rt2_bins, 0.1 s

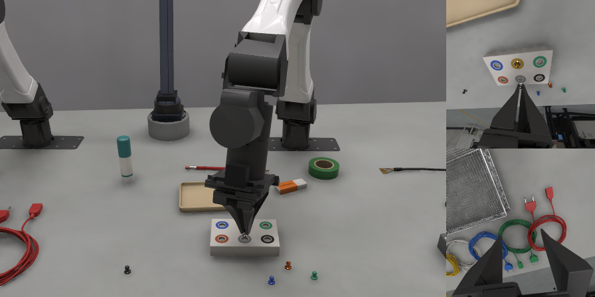R 398 -296 116, -7 3 -100, 2 100 3, 75. L 441 174 45, 29 -10 -95, 33 94 0, 6. Camera 1019 147 474, -89 -1 -45, -2 100 0

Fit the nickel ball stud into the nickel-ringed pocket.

0 128 128 128 128 128 128 0 127 127 126 128 128 128 245
